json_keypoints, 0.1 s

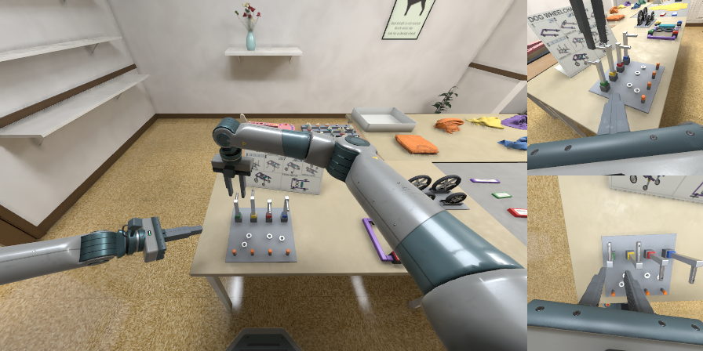R 590 103 196, -1 0 -100, -18 -98 1, 38. L 465 234 141, 48 -72 -50, -83 -55 0, 0. Base. Head 0 43. Camera 138 3 710, 73 0 -68, 0 -100 0
{"right": {"points": [591.3, 103.8, 315.6, 595.3, 132.1, 195.4, 585.0, 74.6, 195.8]}, "left": {"points": [407.2, 320.9, 200.9, 456.2, 228.9, 140.7, 472.9, 240.0, 140.6]}, "base": [0.0, 0.0, 0.000], "head": [-0.002, 0.747]}

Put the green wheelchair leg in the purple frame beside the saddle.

{"right": {"points": [593.8, 113.4, 295.1, 594.1, 142.9, 175.2, 593.3, 84.5, 175.1]}, "base": [0.0, -0.1, 0.000]}
